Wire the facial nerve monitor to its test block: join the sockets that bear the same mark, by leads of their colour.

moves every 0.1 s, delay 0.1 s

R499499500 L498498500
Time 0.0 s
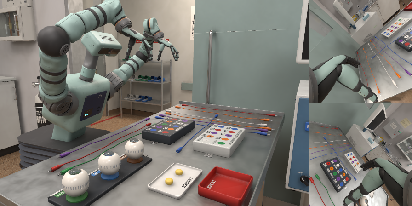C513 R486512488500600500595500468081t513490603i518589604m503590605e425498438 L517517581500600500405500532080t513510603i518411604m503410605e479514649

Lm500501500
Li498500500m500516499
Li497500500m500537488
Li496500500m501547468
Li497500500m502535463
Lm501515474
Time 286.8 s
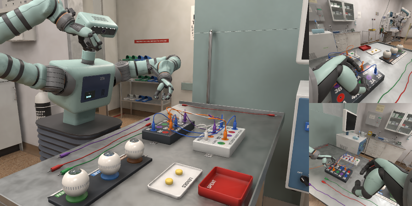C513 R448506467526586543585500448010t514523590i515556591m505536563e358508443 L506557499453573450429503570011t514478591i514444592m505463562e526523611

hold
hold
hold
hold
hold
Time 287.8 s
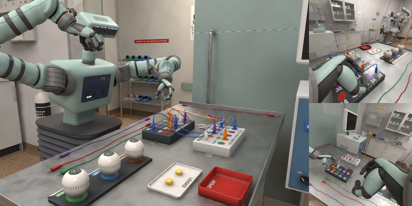C513 R450506468526587542585500448010t514523590i515556591m505536563e357508443 L507557500454574451428502570011t514478591i514444592m505463562e526523611

L500497512505492495500
L502498515507489494500
L502497517509488494500
L502497519510488493500
L502497519511487493500
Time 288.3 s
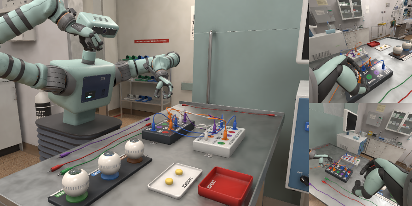C513 R449506468526587542585500448010t514523590i515556591m505536563e357508443 L509556508473585454416502555011t514478591i514444592m505463562e525515612

L502497519511487494500
L503497519511487495500
L503498520512487496500
L503498520513487496500
L503498520513487496500
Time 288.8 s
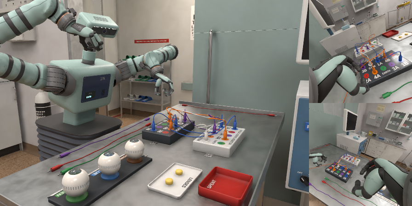C513 R449506468526587542585500448010t514523590i515556591m505536563e357508443 L511556518489594467406502535011t514478591i514444592m505463562e521504609

L503498520512487497500
L503498521512487498500
L504498522513487498500
L504499521513487499500
L504499521513487500500
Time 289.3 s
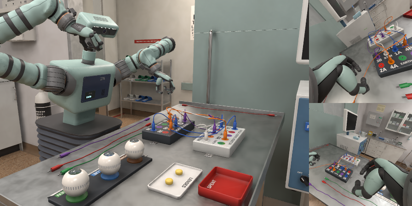C513 R449506468526587542585500448010t514523590i515556591m505536563e357508443 L514556530500599488401502511011t514478591i514444592m505463562e516494605

L505499522513487500500
L505500522512487500500
L505502522512487501500
L505504522513488502500
L505507522513488503500
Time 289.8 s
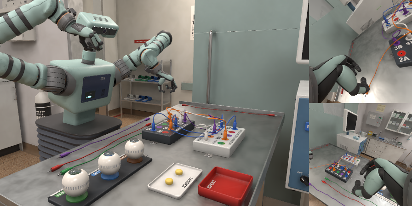C513 R449506468526587542585500448010t514523590i515556591m505536563e357508443 L517557542499599511401501487011t514478591i514444592m505463562e512488602

L505510522512487503500e495495489
L506514522511487503500e495495487
L506520522511487504500
L505525521511488504500
L505528518509490504500
